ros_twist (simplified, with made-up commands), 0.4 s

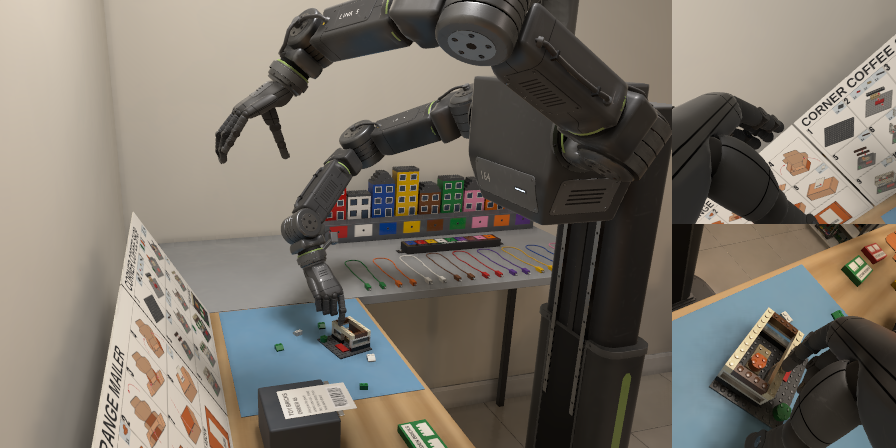R 379 -221 859, -8 -14 -99, -27 96 -11, 38, tips 13 5 104, 14 74 105, 5 36 63, -8 34 55, -18 33 50. L 567 -22 1250, 0 0 -100, -100 0 0, 81, tips 13 10 103, 18 -89 104, 3 -90 105, -11 -90 102, -24 -88 86. Base. Camera 697 898 1412, -27 -92 -29, -96 27 1

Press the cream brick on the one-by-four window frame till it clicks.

right_twist: {linear: {x: -0.001, y: 0.002, z: 0.009}, angular: {x: 0.00, y: 0.00, z: 0.00}}
right_gripper: {position: 0.039}
right_thumb: {thumb_x: 0.000, thumb_y: 0.000, thumb_z: 0.000}
right_index: {index_x: -0.003, index_y: 0.001, index_z: 0.002}
right_middle: {middle_x: 0.000, middle_y: 0.000, middle_z: 0.000}
right_ring: {ring_x: 0.000, ring_y: 0.000, ring_z: 0.000}
right_little: {little_x: 0.000, little_y: 0.000, little_z: 0.000}
left_twist: {linear: {x: 0.000, y: 0.002, z: 0.000}, angular: {x: 0.00, y: 0.00, z: 0.00}}
left_gripper: {position: 0.081}
left_thumb: {thumb_x: 0.000, thumb_y: 0.000, thumb_z: 0.000}
left_index: {index_x: 0.000, index_y: 0.000, index_z: 0.000}
left_middle: {middle_x: 0.000, middle_y: 0.000, middle_z: 0.000}
left_ring: {ring_x: 0.000, ring_y: 0.000, ring_z: 0.000}
left_little: {little_x: 0.000, little_y: 0.000, little_z: 0.000}
cmd_vel: {linear: {x: 0.000, y: 0.000}, angular: {z: 0.000}}
